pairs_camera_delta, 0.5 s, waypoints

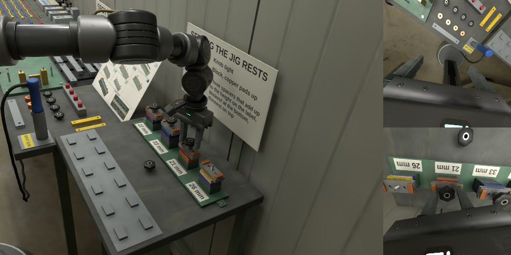R -4 43 1027, -10 84 53, -76 -41 51, 45. L -659 -359 1068, -10 84 53, 79 39 -48, 110. Base. Camera 683, 10 -84 -53

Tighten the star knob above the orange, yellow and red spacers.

R: position x=+0 y=+0 z=+0 rotation rx=+5.9 ry=-51.0 rz=-32.5 | L: position x=+0 y=+0 z=+0
